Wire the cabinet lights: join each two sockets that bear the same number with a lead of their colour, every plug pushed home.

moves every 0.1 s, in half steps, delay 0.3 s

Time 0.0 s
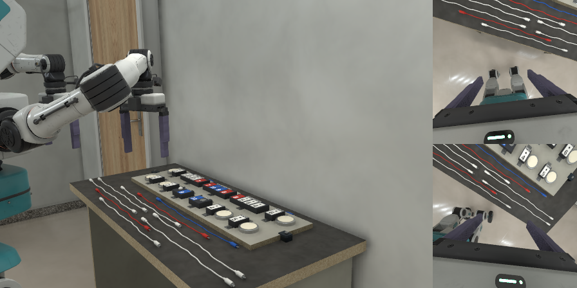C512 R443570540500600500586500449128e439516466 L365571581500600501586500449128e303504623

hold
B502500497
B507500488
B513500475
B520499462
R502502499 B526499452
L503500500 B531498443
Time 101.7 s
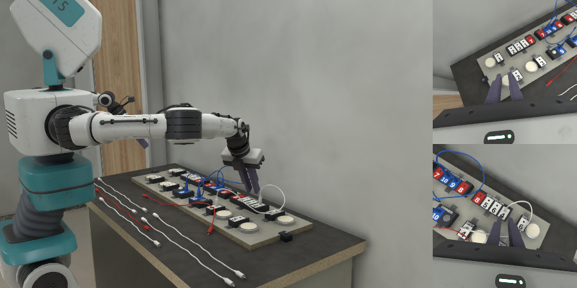C512 R524613582524589538586498449019e477540489 L414598696556582511520500402019e301541682

R454474461466492516500e504468536
R449482462466492516500
R447488461466492516500
R445496463465494514500
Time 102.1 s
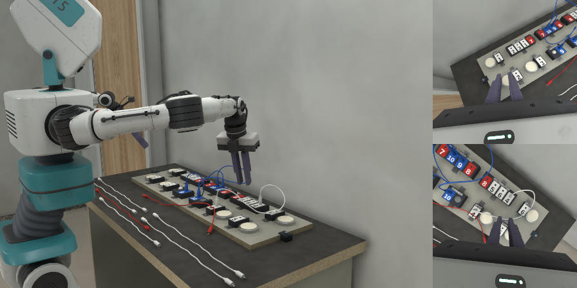C512 R515604574512598515589496455019e477533494 L414597696556582511520500402019e301541682

R445504465465494514500
R445516465466492516500
R449528467466492516500e505502543
R456540472466494516500
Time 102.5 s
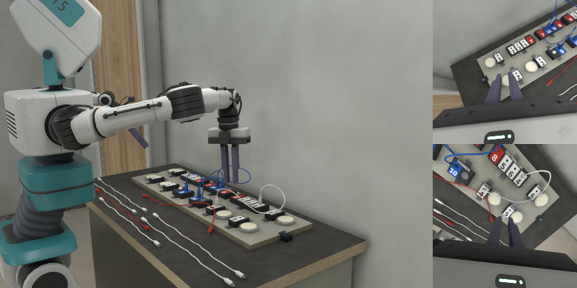C512 R504601565502600490592495461019e478529501 L414597696556582511520500402019e301541682

R464550478466494516500
R473560483468492514500
R481564490468492514500
R489568493468492514500
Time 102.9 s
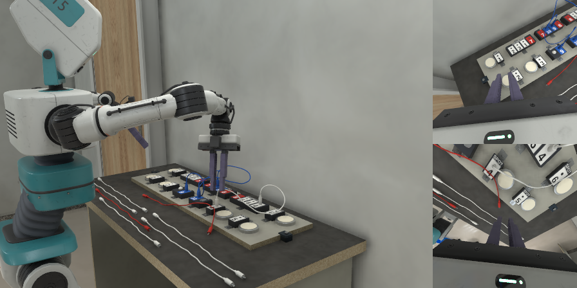C512 R494605559494595468594495467019e479530511 L414597696556582511520500402019e301541682

R495568497471492512500
R497550500482496507500
R499530498e495516522
R500514500
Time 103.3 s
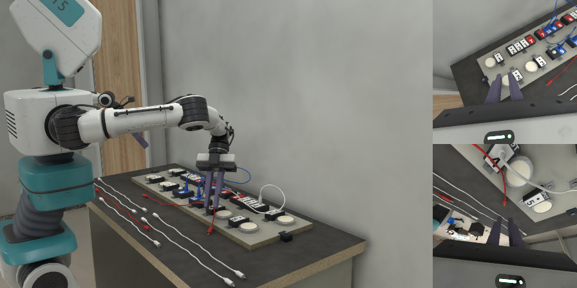C512 R489620556485580442596499474019e479540527 L414597696556582511520500402019e301541682

hold
hold
hold
hold
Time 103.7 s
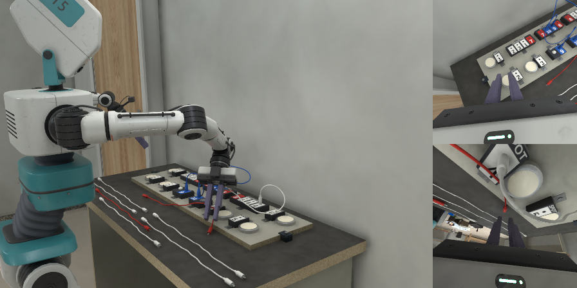C512 R488628555484575435597500475019e477546534 L414597696556582511520500402019e301541682

R496512501
R493524504
R494522502
R498516501
R498516501500502500500
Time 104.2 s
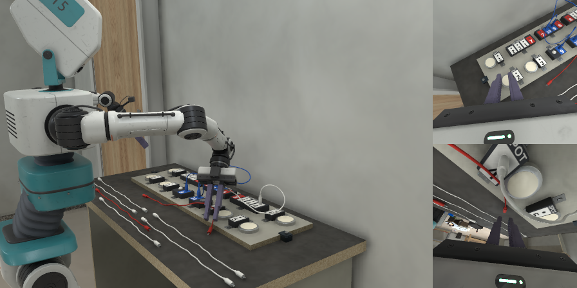C512 R488628556484575436597500475019e477546534 L414597696556582511520500402019e301541682

R500516500
R500518500
R500518500
R500512500
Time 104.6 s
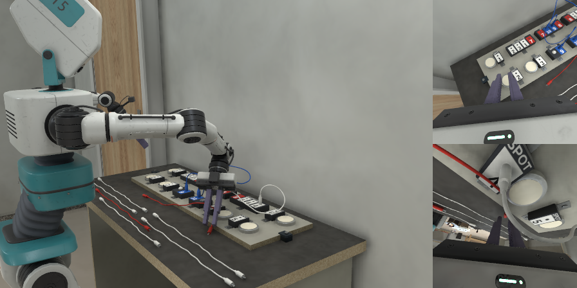C512 R487633556483575436597500475019e477549536 L414597696556582511520500402019e301541682

R500504500
hold
R500500500500500500481
hold
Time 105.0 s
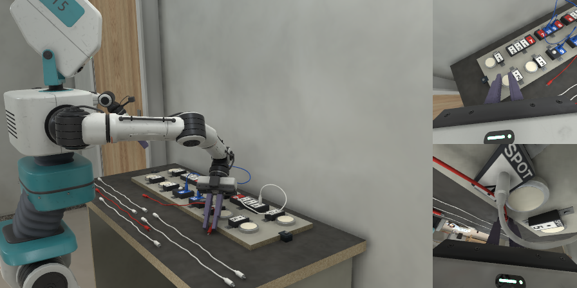C512 R487637556483575436597500474019e477551536 L414597696556582511520500402019e301541682

hold
hold
hold
hold
